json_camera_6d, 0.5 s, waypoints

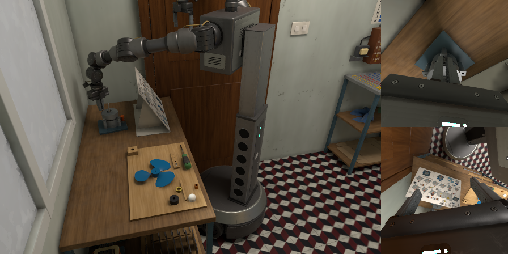R -40 -559 1521, 3 86 52, 70 35 -62, 110. L -523 -111 1616, 2 86 52, 63 -41 66, 8. Base. Camera 842, -2 -86 -52
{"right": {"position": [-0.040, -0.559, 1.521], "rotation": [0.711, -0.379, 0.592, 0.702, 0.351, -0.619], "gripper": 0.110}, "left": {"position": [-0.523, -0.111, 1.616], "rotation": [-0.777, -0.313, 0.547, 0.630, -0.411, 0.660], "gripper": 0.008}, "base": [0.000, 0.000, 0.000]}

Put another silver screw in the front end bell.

{"right": {"position": [-0.039, -0.558, 1.520], "rotation": [0.711, -0.379, 0.592, 0.702, 0.351, -0.619], "gripper": 0.110}, "left": {"position": [-0.524, -0.107, 1.617], "rotation": [-0.777, -0.313, 0.546, 0.629, -0.411, 0.660], "gripper": 0.000}, "base": [0.000, 0.000, 0.000]}
